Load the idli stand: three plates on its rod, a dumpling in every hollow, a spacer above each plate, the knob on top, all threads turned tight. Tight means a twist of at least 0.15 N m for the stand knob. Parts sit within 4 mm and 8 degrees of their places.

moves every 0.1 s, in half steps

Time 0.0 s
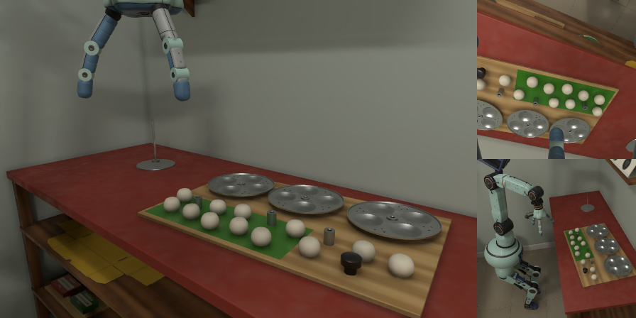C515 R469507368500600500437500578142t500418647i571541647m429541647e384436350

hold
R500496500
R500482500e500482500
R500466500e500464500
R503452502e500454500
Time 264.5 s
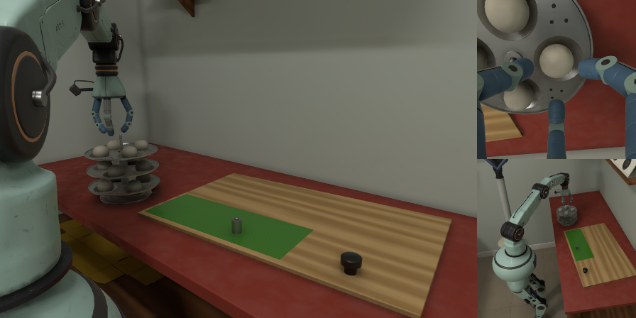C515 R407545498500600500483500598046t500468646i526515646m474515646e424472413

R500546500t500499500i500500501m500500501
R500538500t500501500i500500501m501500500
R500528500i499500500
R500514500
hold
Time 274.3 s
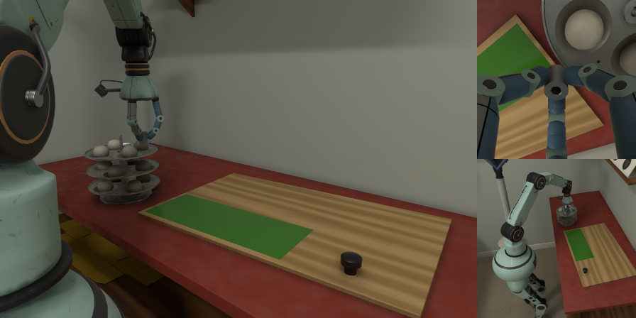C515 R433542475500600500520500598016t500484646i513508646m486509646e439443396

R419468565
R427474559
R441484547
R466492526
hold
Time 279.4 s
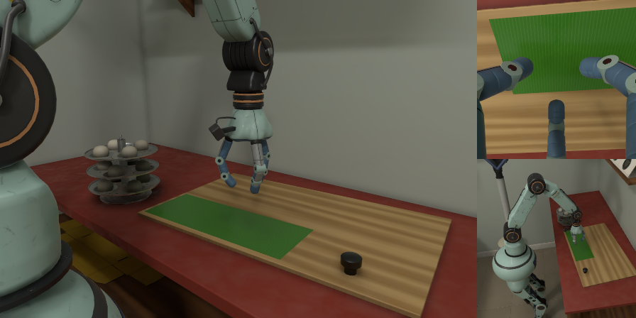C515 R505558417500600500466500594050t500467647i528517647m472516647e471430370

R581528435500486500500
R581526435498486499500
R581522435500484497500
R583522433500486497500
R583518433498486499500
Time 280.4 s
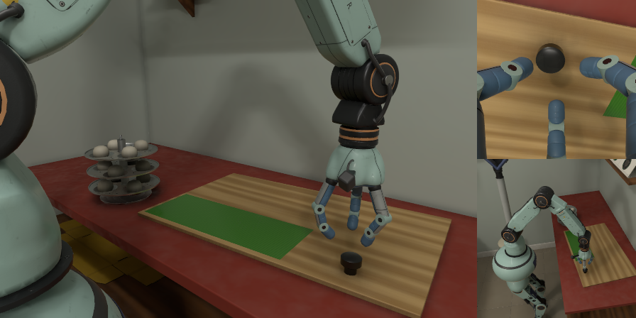C515 R546569386499600501444499583050t500467647i528517647m472516647e495440360

R500500500
hold
R500504500
R503520500498502499500
R505538497
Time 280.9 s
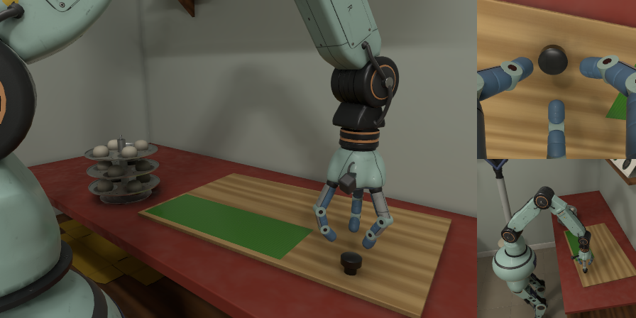C515 R546570386500600500445500583050t500467647i528517647m472516647e496441360

R505546497
R504544498m501500500
R500536500t500504499i495497499m505497499
R500526500t500503500i498498500m502499500
R500514500t500505499i494496498m506496498
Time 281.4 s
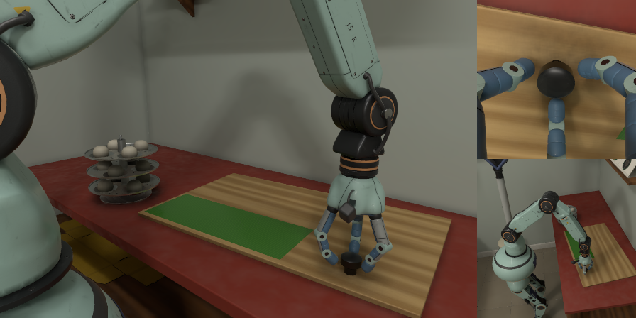C515 R547581385500600500445500584044t500469646i526515646m475515646e501448363

Rt500499500i501500500m500500501
Rt500500501i500501500m499500500
Rt500503501i498499501m503499501
Rm504498500
Rt500505500
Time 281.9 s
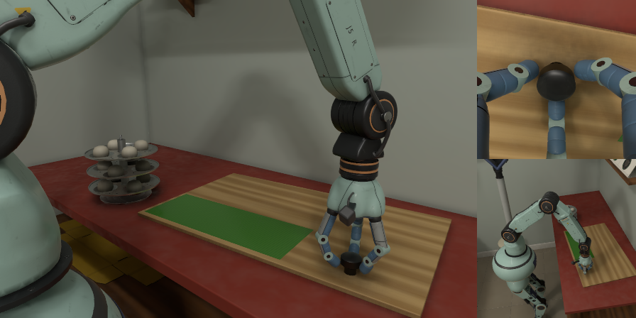C515 R547582385500600500445500584037t500473647i523513646m478513647e502448363

Rt500506500i496498500m504497500
Rt500506500i496498500m504497500
Rt500501500i496498500m500499500
Rt500505498i495497498m506496497
Rt500510495i489493494m512493493
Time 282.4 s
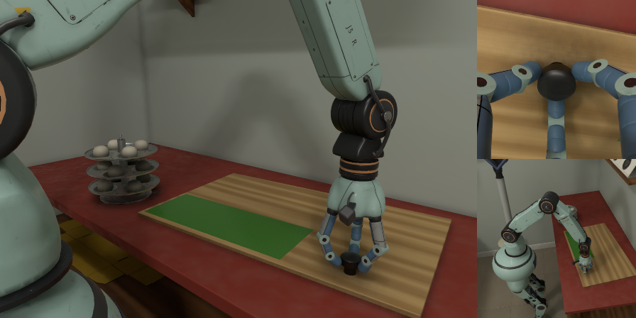C515 R547581385500600500445500584032t500476647i521512647m480512647e502448363

R499498502t500513494i487492493m515492492
R491484508500498500500t500510496i490493495m512494495
R479470519500492500500
R460466540500480500500i489493495
R442468556500470500500m510493495
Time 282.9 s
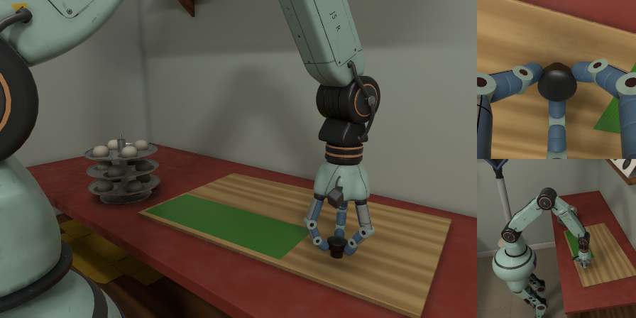C515 R540576391501600500437501577031t500477646i521512646m481512646e497444364

R436470564500464500500
R434472565500462500500
R433474567500462500500m512493495
R431474565500464503500
R433474567500464503500
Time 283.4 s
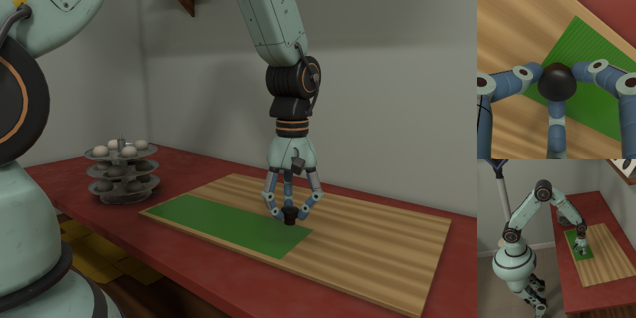C515 R521568409501600500414501551030t500477646i521512646m481512646e484437371

R436474566502464501500t500510495i488492494
R434474565500464500500t500511496i487492494m513492494
R434474565500464500500t500512495i485491493m515491493
R435474568502464501500
R435474568500462503500t500513494i485490492m515491492
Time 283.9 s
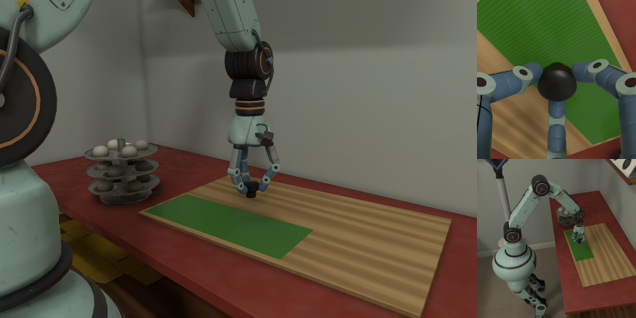C515 R502561427501600500402501518030t500477646i521512646m481511646e472434376

R434472565500462503500
R433472564502464501500
R431472563500464500500
R430472564500462500500
R431474563502464501500
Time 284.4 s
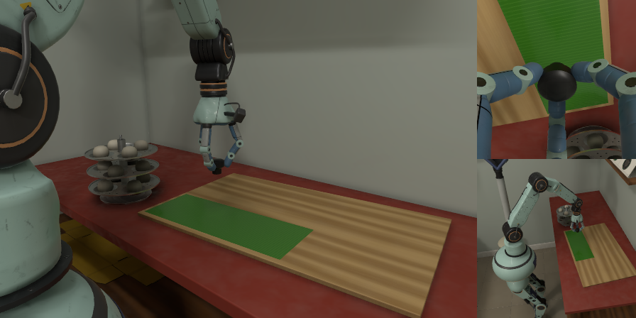C515 R483553445501600500402501483030t500477646i521512646m481511646e462434381

R431474563502464501500
R428474563500464503500
R427476562499464502500
R428476560500464500500
R430476561502462501500
